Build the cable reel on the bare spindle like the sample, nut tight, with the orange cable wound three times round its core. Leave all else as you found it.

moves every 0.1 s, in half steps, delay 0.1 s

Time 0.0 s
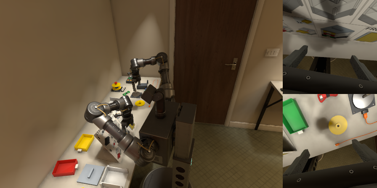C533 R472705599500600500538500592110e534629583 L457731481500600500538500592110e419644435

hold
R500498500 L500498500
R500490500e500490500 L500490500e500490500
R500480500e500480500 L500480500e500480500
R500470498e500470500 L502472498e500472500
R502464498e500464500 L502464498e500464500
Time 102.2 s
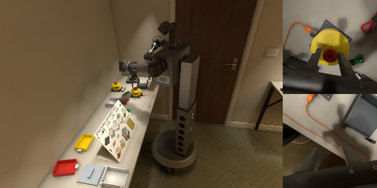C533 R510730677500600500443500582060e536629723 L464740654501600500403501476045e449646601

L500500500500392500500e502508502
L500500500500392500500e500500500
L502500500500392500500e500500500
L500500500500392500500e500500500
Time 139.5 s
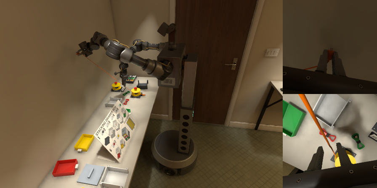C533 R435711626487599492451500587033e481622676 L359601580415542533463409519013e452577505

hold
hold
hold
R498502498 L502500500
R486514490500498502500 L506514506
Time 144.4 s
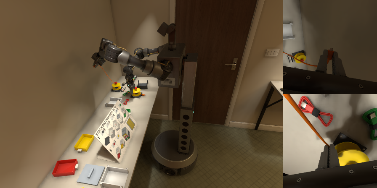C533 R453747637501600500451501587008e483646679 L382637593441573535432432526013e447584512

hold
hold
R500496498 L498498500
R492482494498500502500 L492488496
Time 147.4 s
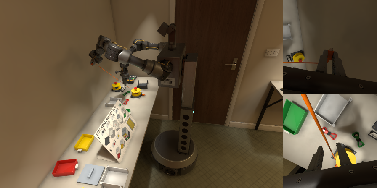C533 R438708625487599492451500587034e482621677 L378631591441573535432432527013e448582512

hold
R500500498
hold
hold
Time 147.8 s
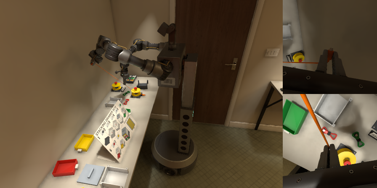C533 R438708625487599492451500587002e482621677 L379631591441573535432432527013e448582512

R498502498 L504498498
R486514488502500502500 L530500502
R472530476500498504500 L556506506
R456552464498496508500 L554524508500500498500e506494492
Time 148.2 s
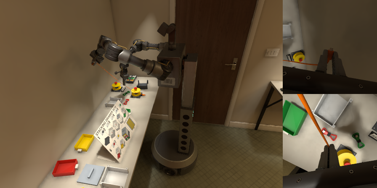C533 R436710624486599493451500587001e481622676 L382631592441572535432432526013e448582511

R444572462496494514500 L538544510
R438590472494492522500 L524564514
R436596488492492530500e502574498 L518576518500500496500
R436592518496494534500e510568516 L514578522
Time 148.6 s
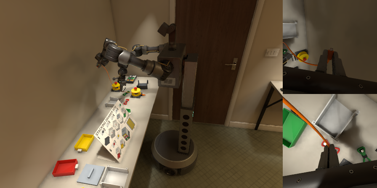C533 R426726618477597489447497585001e479633668 L390641594441573535431432526013e448583511

R436578546502496534500e512560522 L512570524500500496500
R442552576510498522500e512538522 L506554524
R454534602516500510500e506518516 L502542526500500496500
R466512616518502504500 L504532534
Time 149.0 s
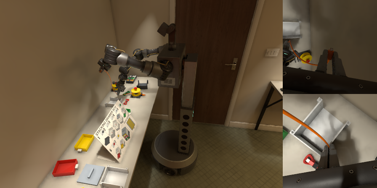C533 R413740629460591492446484583001e480645671 L392654598443575535429434526013e444589515

R482504620516504502500 L506532538500500496500
R498502622512504500500 L510534542500500496500
R510502620508502500500e518486562 L514538546500498496500
R524502618508502498500e524482568 L520540550500498496500
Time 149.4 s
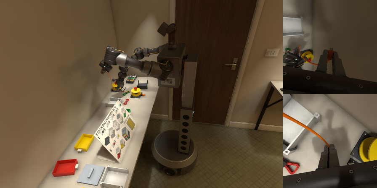C533 R410742654460591502448475582001e483645678 L393661606445576535427436526013e441593522

R538500614508502496500 L524544552500500496500
R552500608506502492500 L528542554502500496500
R564502602506500486500e540494574 L532544556502500496500
R576502592504500480500 L538542554500500494500
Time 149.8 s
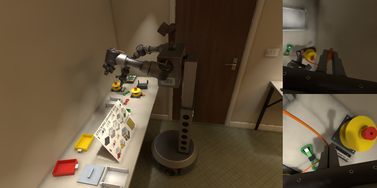C533 R419742677463593507448474581001e489642693 L398670617448578535425438525013e440597533

R588502584500502476500 L542540554500500494500
R600502570498502474500 L548538550500500494500
R610502558496500472500 L554538544500498496500
R618502540492500470500e542478550 L558534536500498496500
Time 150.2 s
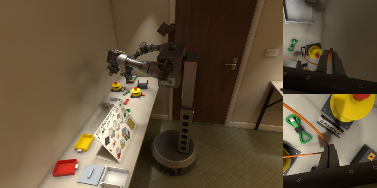C533 R438743693479598507444482581001e498639706 L407679628451580535423442525013e440602545

R620502524492500472500 L560530530500500494500
R622502506494500476500 L560526520500500494500
R622502490494500482500 L558524510500500494500
R616502472496500490500e548496542 L554520500500500494500
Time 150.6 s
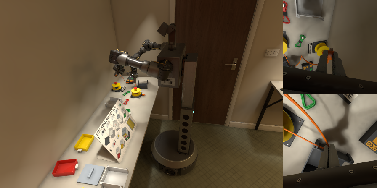C533 R462743697496600502442497582001e507636717 L419685633453582534421444524013e442605553

R612502458498500494500e542498534 L550516492500500494500
R602502440e524504518 L544512482500498494500
R592502426e508508506 L538510472500498494500
R580504410 L528508464
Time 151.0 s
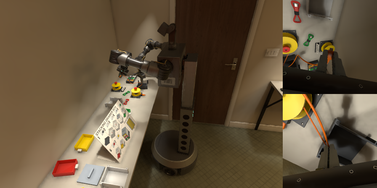C533 R484743687499600500442500582001e515636724 L429688631456583534418448524013e442606555

R564504402 L516502458500500496500
R548504392 L506498452500500494500
R530504386 L496494448500500494500e490488448
R508502382 L482490448500500494500e492486444
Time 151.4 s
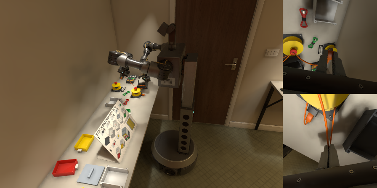C533 R496744667500600500442500582001e509641718 L432688623459585534417450524013e440605548

R488502382 L470484448
R466502388e424510394 L458478452500498496500
R446504396e436506398 L450472456500498496500
R426504412e450500410 L442466462
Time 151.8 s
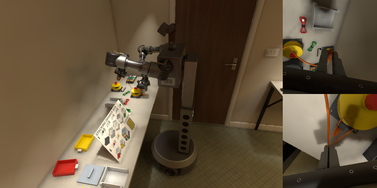C533 R492745643500600500442500582001e493645699 L425685612461586534415453523013e439603536

R412504428e462498422 L436460468500500498500
R396502452500504500500e474496442 L434454476500500498500
R390504476500508500500e482496456 L436452482
R392504504498512502500e490494476 L446454488500500498500
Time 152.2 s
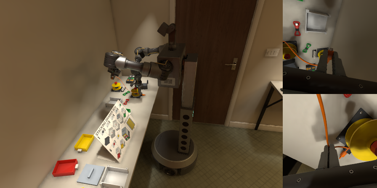C533 R473746630501600501444500583001e484645682 L412677606463587534414454523013e439600525

R400504526500514502500 L458460492
R424502536500510502500 L474472496
R452502534500506502533 L486484500
R478500522 L494492500
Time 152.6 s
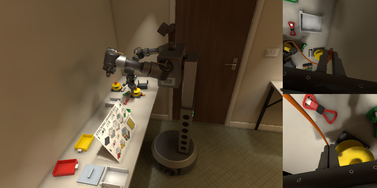C533 R455746635501600500451500587001e482644678 L404669605464587534414455523013e440597522

R492500510
hold
R500500500500500500500
hold
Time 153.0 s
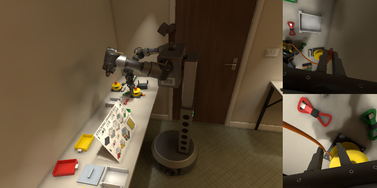C533 R453747637500600500451500587034e483644679 L404669605464587534414455523013e440597522

R502498500 L500498500
R502484498496500508500 L492486496
R502466498492500516500 L484470490
R504456496488500520500 L480464488
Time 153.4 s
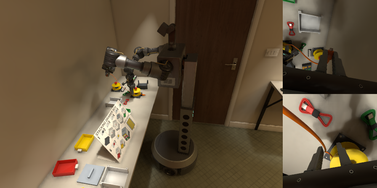C533 R453745637497600498451500587034e483644680 L402667604464587534414455523013e440596522

R504460496488500518500 L482466490
R504476498 L488478494
R500490500498500504500 L494490496
hold
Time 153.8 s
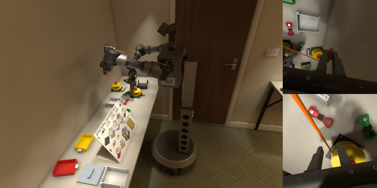C533 R454738636487599492451500587034e487640689 L400662603464587533414455523013e441594521

hold
hold
hold
hold
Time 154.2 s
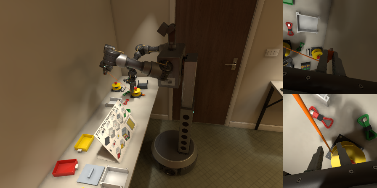C533 R454738636486599492451500587034e487640690 L399662602464587533414455523013e441593521

hold
R500500498
R500500498500500500466
hold
hold
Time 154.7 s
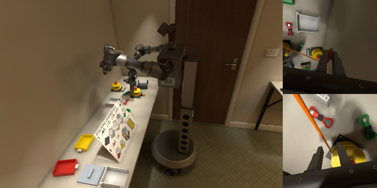C533 R454738636486599492451500587034e487640689 L399662602464587533414455523013e441593521

hold
hold
hold
hold
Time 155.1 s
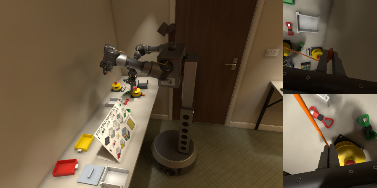C533 R454738636486599492451500587002e487640689 L400662602464587533414455523013e441593521

R494510496e496498492 L514506504
R486524492500498500500 L536516510
R476534498 L556520514
R472538512 L566518516
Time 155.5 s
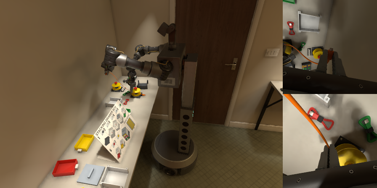C533 R452741635487599492451500587002e486640688 L404664603463587534414455523013e441594521

R474528526 L560514516
R478518534 L546510516
R486508528500502500500 L528506510
R494502514 L512502504
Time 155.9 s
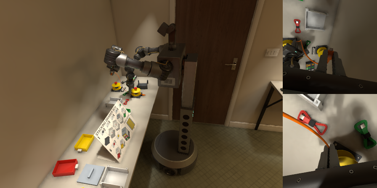C533 R447746641487599492451500587002e486644687 L415666606463587534414455523013e441594523

hold
hold
hold
hold
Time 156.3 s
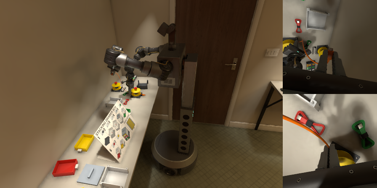C533 R446746641487599492451500587002e487645688 L416667606464587534414455523013e441594524

L516514494500492494500
L534530484502484490500
L554548474502474484500
L570562466504468478500
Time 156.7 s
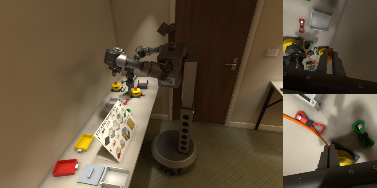C533 R446746642487599492451500587002e487645688 L420671605465588532410459516013e441595524

L580572462502462474500e490526506
L580576462502458474500e490528510
L580578462500456474500e490532518
L580578464500454474500
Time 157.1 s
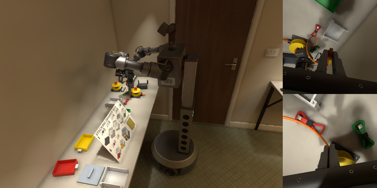C533 R446746641487599492451500587002e487644688 L436685597473593525404475489013e439600525

L578578464498456478500
L576582464498460480500
L574584464498462482500
L572584466496464484500
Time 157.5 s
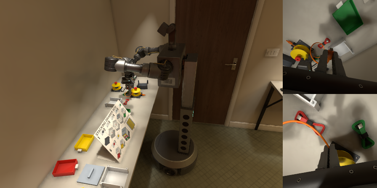C533 R446746642487599492451500587002e487645688 L452702589482597517409489461013e436609529

L568586468496464484500e496564540
L568590470496462484500
L564590470496460484500
L562594470494458484500
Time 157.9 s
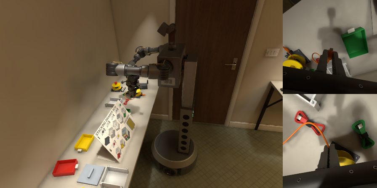C533 R446746642487599492451500587002e487645688 L466720583489599510421498438013e435623536

L556596472492456484500
L552594474490454486500
L544582478490462488500
L532566486494474492500
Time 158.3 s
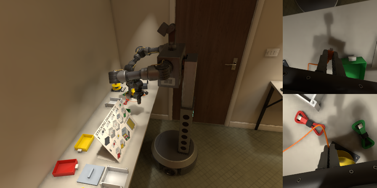C533 R446746641487599492451500587002e487645688 L477740577498600502444500417013e436642540

L524558490498486496500e512550502
L520556490
L514556492
L508556496
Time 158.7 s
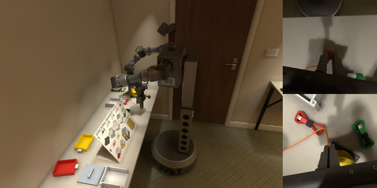C533 R446746642487599492451500587002e487645688 L482752575500600500452500412013e438654541

L504552498
L502544500
L500526500
L500510500
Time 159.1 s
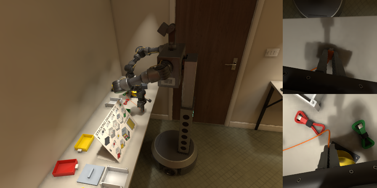C533 R446746641487599492451500587002e487645688 L483762574500600500452500412013e441663539

hold
hold
hold
hold
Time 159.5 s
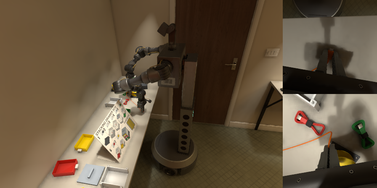C533 R446746642487599492451500587002e487645688 L483763574500600500452500412013e441664538

hold
hold
L500500500500500500540
L500500500500500500540
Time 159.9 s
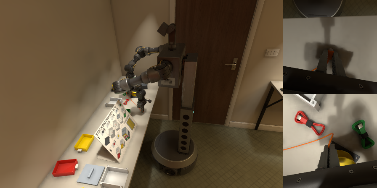C533 R446746642487599492451500587002e487645688 L483763574500600500452500412013e441664538

L500500500500500500540
L500500500500500500536
hold
hold
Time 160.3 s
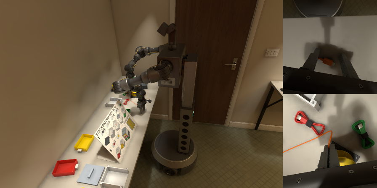C533 R446746642487599492451500587002e487645688 L482763574500600500452500412053e441664538

hold
hold
L500498500
L500486500
R500500500500500500532 L500468500
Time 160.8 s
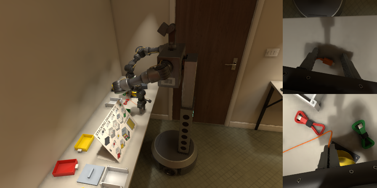C533 R446746642487599492451500587002e487645688 L482762574500600500452500412058e441664538

L500446500
L500428498
L488420490
R502498500 L476418478e478418482
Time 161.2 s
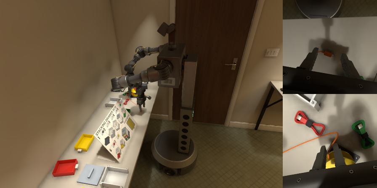C533 R446746642487599492451500587026e487645688 L482750574500600500452500412058e439657539

R502482498 L466426468e482422464
R500460500 L462438462
R502432504 L466456466
R510412512e508434528 L474468476
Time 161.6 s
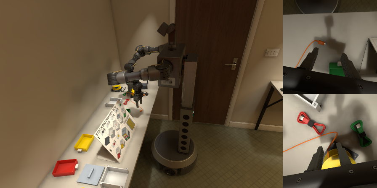C533 R446741642487599492451500587034e487642689 L475736567500600500452500412058e435642532

R528416534 L488482488
R548434558
R564458576
R572472586e566472590 L500500502
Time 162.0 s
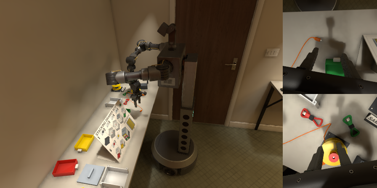C533 R453725650486599493451500587034e491630698 L473733565500600500452500412058e434637526

R574482586e570478584
R572484584500500500500e576484580
R570484580e580488574
R568486580e584486570
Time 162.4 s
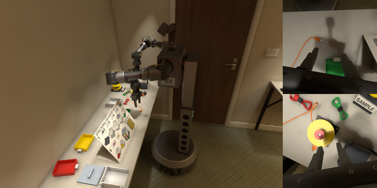C533 R468721667486599492451500587034e506626716 L473733565500600500452500412058e434637526

R556488566
R540490548
R524496524
R508498508
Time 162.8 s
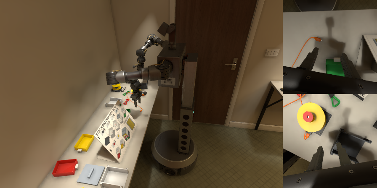C533 R479719679486599492451500587034e521624727 L473733565500600500452500412058e434637526

R500500500
hold
hold
hold
